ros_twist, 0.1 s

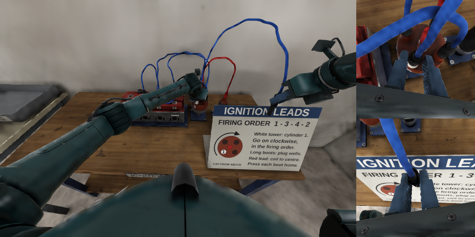R 433 -310 331, 49 10 -87, 21 -98 0, 13. L 651 -83 173, 60 -23 -77, -41 -91 -5, 22. Base. Head 2 47. Camera 110 3 572, 69 3 -73, 4 -100 0

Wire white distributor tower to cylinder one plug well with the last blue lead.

right_twist: {linear: {x: 0.000, y: 0.000, z: 0.000}, angular: {x: 0.00, y: 0.00, z: 0.00}}
right_gripper: {position: 0.000}
left_twist: {linear: {x: 0.000, y: 0.000, z: 0.000}, angular: {x: 0.00, y: 0.00, z: 0.00}}
left_gripper: {position: 0.031}
cmd_vel: {linear: {x: 0.000, y: 0.000}, angular: {z: 0.00}}
head: {pan: 0.00, tilt: 0.00}
